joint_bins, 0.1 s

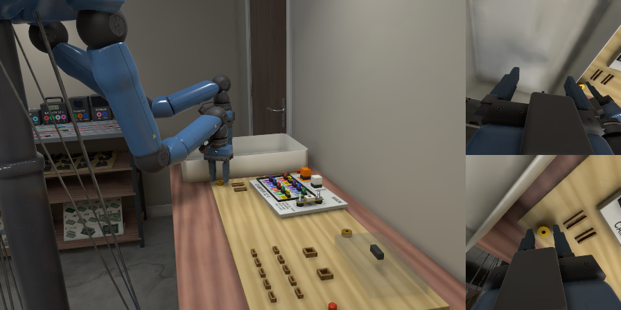R joints -15 12 95 0 -107 -14, 488 -104 37, 0 0 -100, 49 -87 0, 39. L joints -20 39 69 0 -108 0, 616 20 133, 0 0 -100, -34 -94 0, 94. Torso joints 738. Base. Camera -293 -1116 497, 62 74 -28, 76 -65 -4

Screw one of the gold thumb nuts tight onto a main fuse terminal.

128 128 127 128 129 128 107 128 128 128 128 128 128 255 128 128 128 128
